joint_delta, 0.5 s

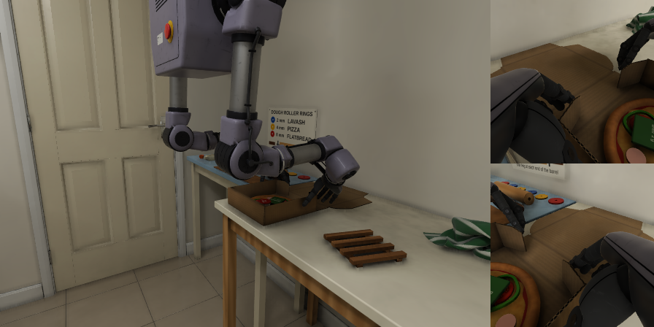R joints -9 -5 103 38 -72 -19, 380 -89 49, -22 50 -84, 91 41 0, 95, tips 16 -8 124, 25 99 126, 5 103 125, -16 103 122, -39 100 104. L joints -10 0 105 43 -71 -17, 376 117 50, -22 -51 -83, -92 39 0, 96, tips 15 8 124, 26 -102 126, 5 -103 125, -16 -102 122, -39 -100 104. Torso joints 571. Base. Camera -298 -724 370, 52 83 -22, 85 -53 2

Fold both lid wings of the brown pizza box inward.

R504493499505466467488t500508500i500498499m500492500r500493500l501495503 L501489502498470470488t499493500i500505500m500508500r500508500l501505503 B500500500
